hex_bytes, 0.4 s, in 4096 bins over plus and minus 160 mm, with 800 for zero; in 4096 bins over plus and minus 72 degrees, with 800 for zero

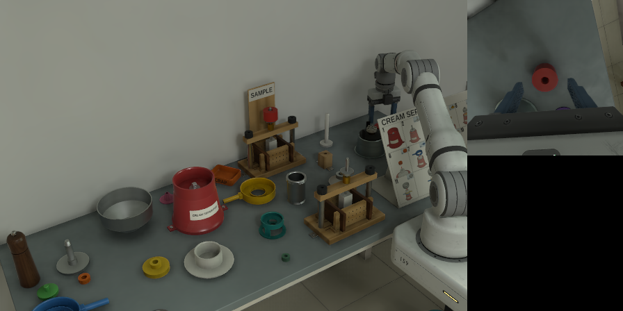R 507 999 1866, 0 100 0, 99 0 17, 74. Base. Camera 1065, -3 52 85, 100 6 0

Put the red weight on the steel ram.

8008008498028007F852D800800800
